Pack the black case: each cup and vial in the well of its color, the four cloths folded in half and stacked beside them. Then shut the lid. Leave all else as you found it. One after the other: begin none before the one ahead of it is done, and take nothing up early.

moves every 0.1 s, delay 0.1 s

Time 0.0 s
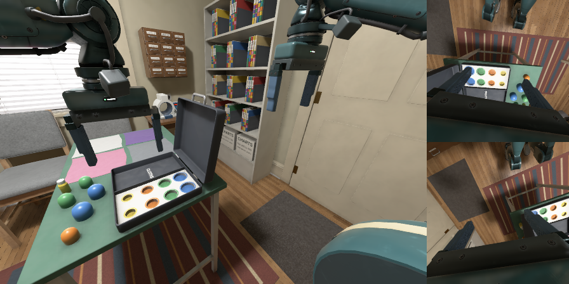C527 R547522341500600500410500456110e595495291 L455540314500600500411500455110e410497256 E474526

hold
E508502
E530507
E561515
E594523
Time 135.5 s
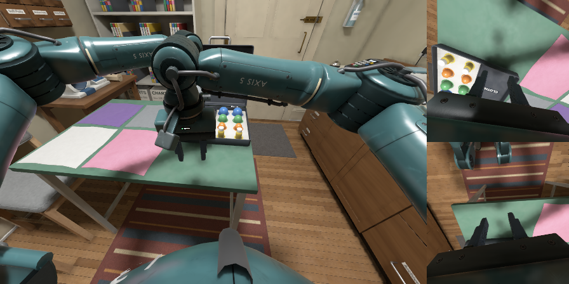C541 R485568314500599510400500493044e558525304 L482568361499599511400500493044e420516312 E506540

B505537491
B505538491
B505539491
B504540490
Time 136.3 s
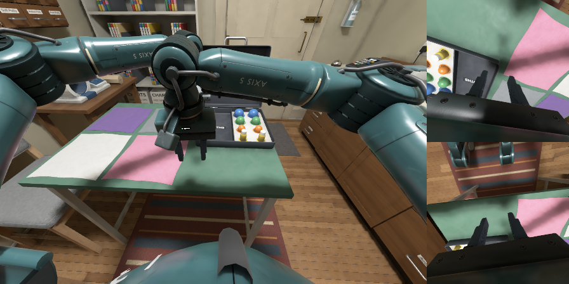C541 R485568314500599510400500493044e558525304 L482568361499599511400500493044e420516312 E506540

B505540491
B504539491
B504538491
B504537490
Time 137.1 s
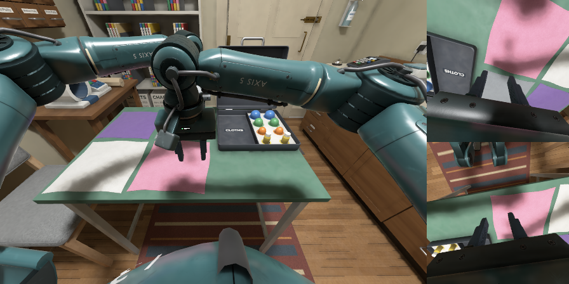C541 R485568314500599510400501493044e558525304 L482568361499599511400500493044e421516311 E506540

B503529493
B503527494
B503525494
B503522494
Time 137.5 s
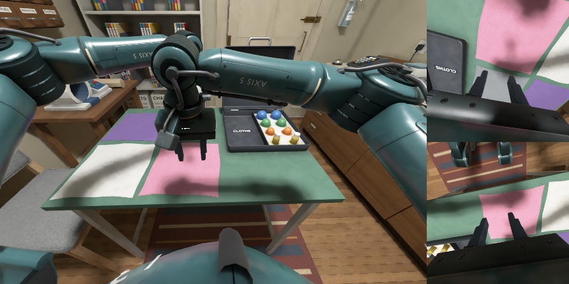C541 R485568314500599510400501493044e559525304 L482568361499599511400500493044e421516311 E506540

B502520495
B502517496
B501514497
B501511497
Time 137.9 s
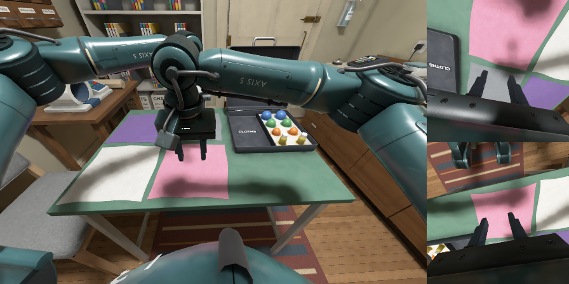C541 R485568314500599510400501493044e559525304 L482568361499599511400500493044e422516311 E506540

B501509498
B501506498
hold
hold
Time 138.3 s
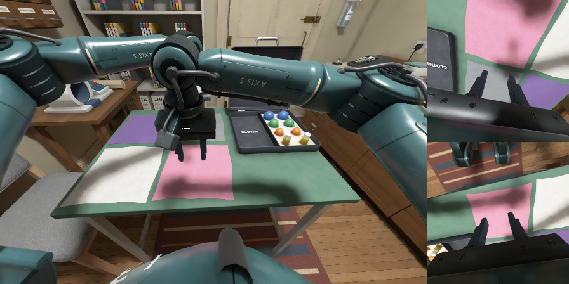C541 R485568314500599510400501493044e560525304 L482568361499599511400500493044e422516311 E506540

hold
hold
R500501500 L500501500
R500507500499501500500 L500507500499500500500
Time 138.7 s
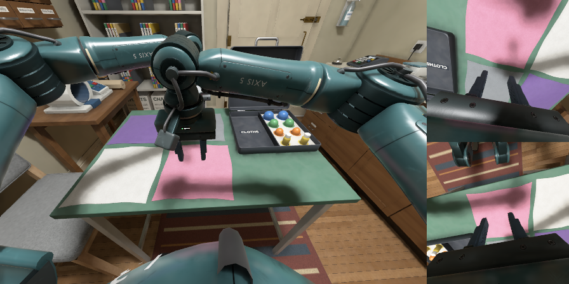C541 R485568314500599510400501493044e560525304 L482568361499599511400500493044e422516311 E506540

R499514501 L501514500498501500500
R498522502498501500500 L501522500497502500500
R497527502497502500500 L501527500497502500500
R498529501496503500500 L501529500497502500500
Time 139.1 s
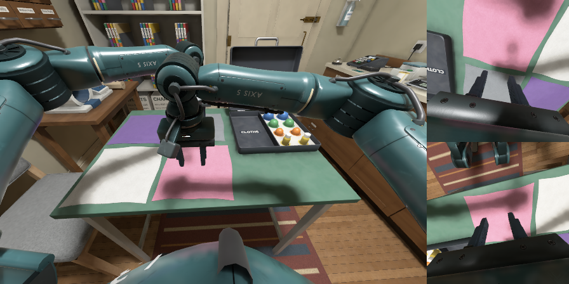C541 R484577314500600507400500495044e559530305 L482576361499600507400500495044e423521312 E506540

R498529501497502500500 L501529499497502499500
R498529502497502500500 L501530499497502499500
R497529501497502500500 L501530500497502500500
R498529501497502500500 L501529500497502500500
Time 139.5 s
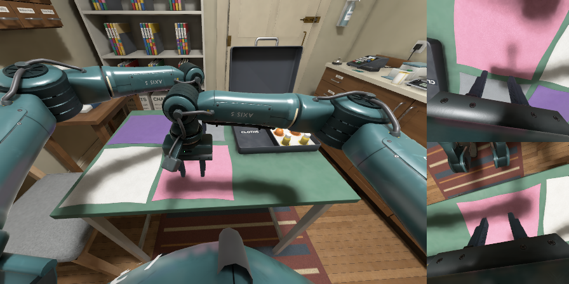C541 R483589315500600502400500498044e558537306 L482589361500600502400500498044e424528314 E506540

R499529501 L501528500498501500500
R499526501499501500500 L500526500
R499522500 L501523499
R500517500 L500517500
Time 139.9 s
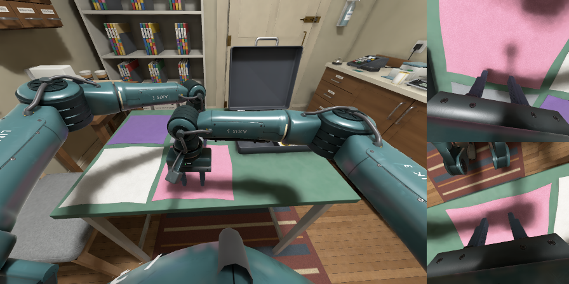C541 R483600315501600500400501500044e558543306 L483600361500600500400500499044e425533315 E506540

R500513500 L500513500
R500507500 L500507500
hold
hold
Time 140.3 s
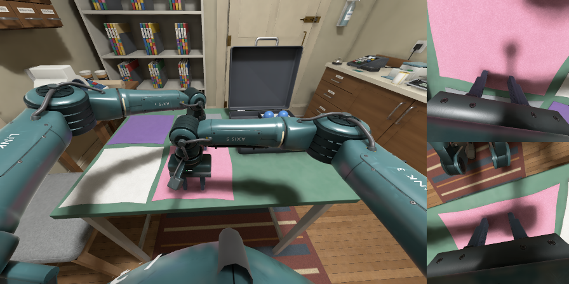C541 R483604315500600500400500500044e558545306 L483604361500600501400500499044e425535316 E506540

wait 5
R501501500
R501502500 L500502500
R500503500 L500503500
R499503500 L500504500499500500500
R500503500 L500503500
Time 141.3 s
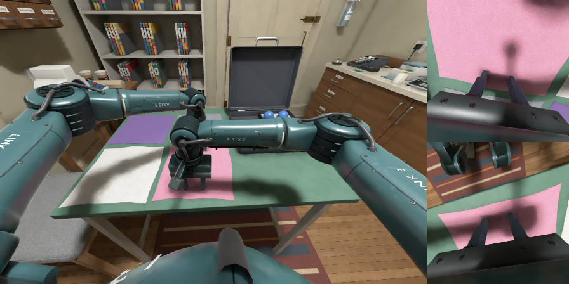C541 R483605315500600500400500500044e558546306 L482605361500600500400500499044e425536316 E506540

R500503500 L500503500
R500504500 L500504500
R500504500
hold
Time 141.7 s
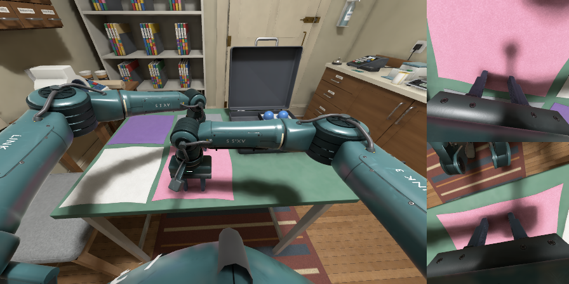C541 R483605315500600500400500500044e558546306 L482605361500600500400500499044e425536316 E506540

R500505500
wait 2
R500504500500500500495 L500504500500500500494
hold
R500503500
hold
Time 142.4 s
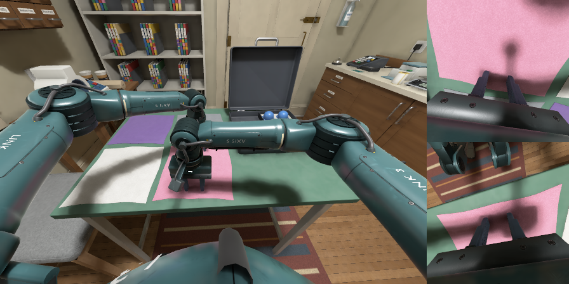C541 R483605315500600501400500500039e558546306 L483605361500600501400500499039e425536316 E506540

R500503500499500500494 L500504500499500499494
hold
hold
hold
R500503500500500500494 L500503500500500500495
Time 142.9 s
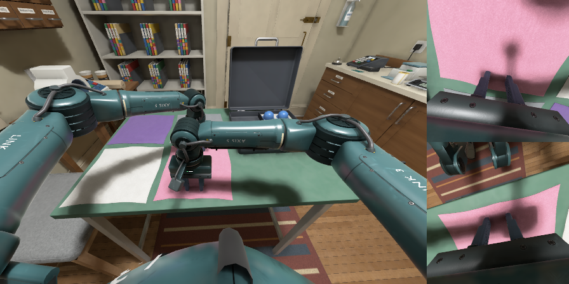C541 R483605315500600500400500500034e558546306 L482605361500600500400500499033e425536316 E506540

hold
L501504500
hold
R500504500500500500495 L501503500500501500494
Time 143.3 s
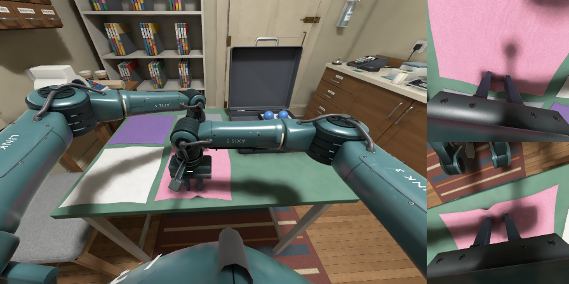C541 R483605315500600500400500500029e558546306 L482605361500600500400500499029e425536316 E506540

hold
R500503500 L501504500
L500504500499500499500
R500503500499500500494 L500504500499500499495
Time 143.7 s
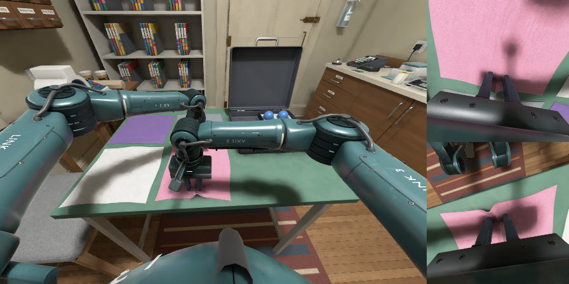C541 R483605315500600500400500500024e558546306 L482605361500600500400500500023e425536316 E506540

hold
R500503500500500500500
hold
R500504500500500500495 L501503500500500500494
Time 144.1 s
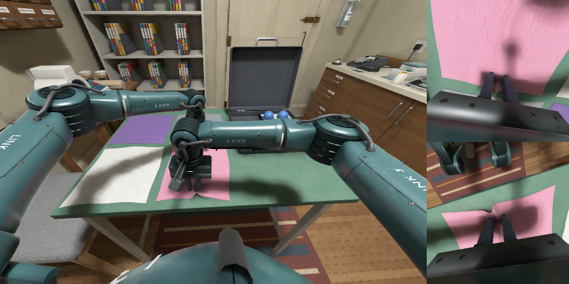C541 R483605315500600500400500500019e558546306 L482605361500600500400500500019e425536316 E506540

hold
L501504500
R500503500
R500503500500500500494 L501504500500500499495
hold
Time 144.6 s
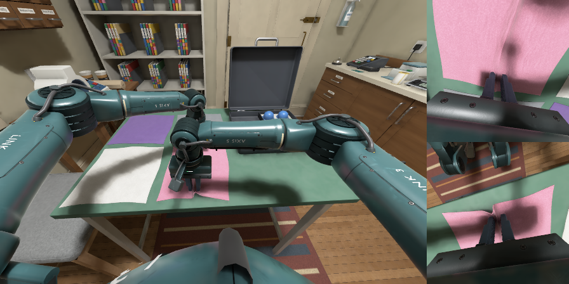C541 R483605315500600500400500500010e558546306 L482605361500600500400500500010e425536316 E506540

L500504500499500500500
hold
R500503499499500500495
hold
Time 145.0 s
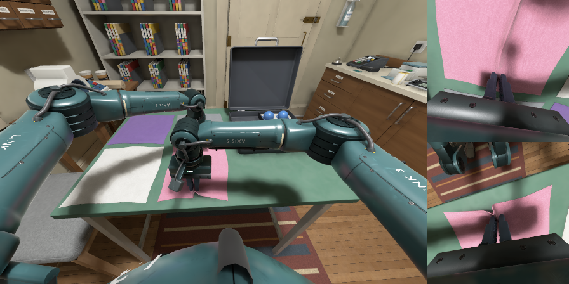C541 R483605315500600501400500500003e558546306 L482605361500600500400500500008e425536316 E506540

R500504499
hold
L500503500
R500503499
L500504500500500500495
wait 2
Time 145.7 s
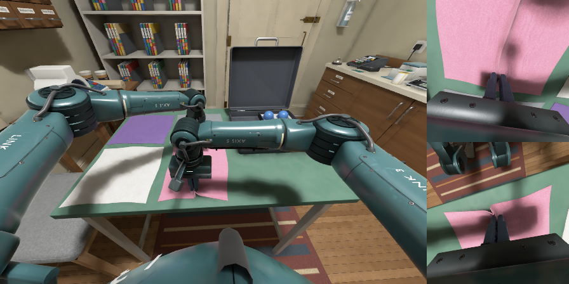C541 R483605315500600500400500500002e558546306 L483605361500600500400500500002e425536316 E506540

hold
R500504499
hold
L500504500500500500490
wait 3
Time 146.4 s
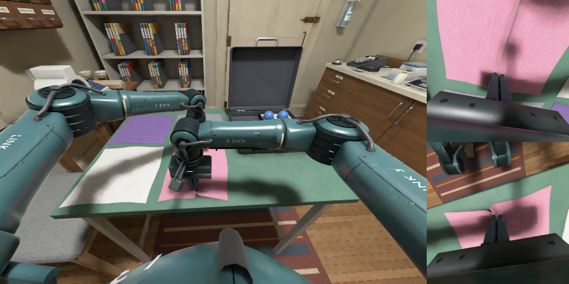C541 R483605315500600500400500500002e558546306 L483605361500600500400500500002e425536316 E506540

hold
R500499499 L500499500
R500494499 L500494500
R500486500 L500486501
R500481499 L500481501
R500480499 L499480500
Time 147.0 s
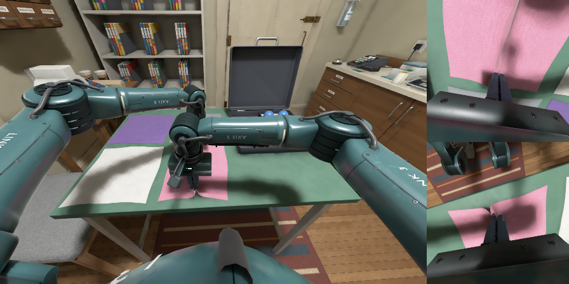C541 R483600315500600500400500500002e558543306 L483600361500600500400500500002e425534315 E506540

R500480500 L499480500
R500480500 L500480501
R500480499 L500480501
R500481499 L500480500
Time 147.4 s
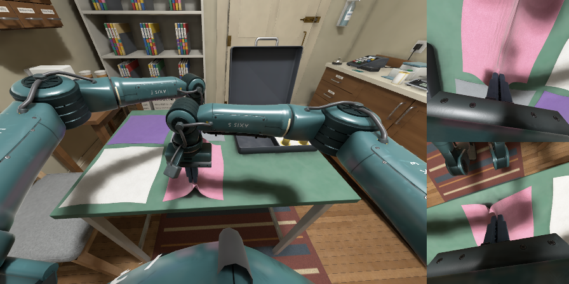C541 R483592315500600500400500500002e558539306 L483591361500600500400500500002e424530315 E506540

R500480499 L500481500
R499480500 L500480501
R500480500 L500480501
R500480500 L500480500
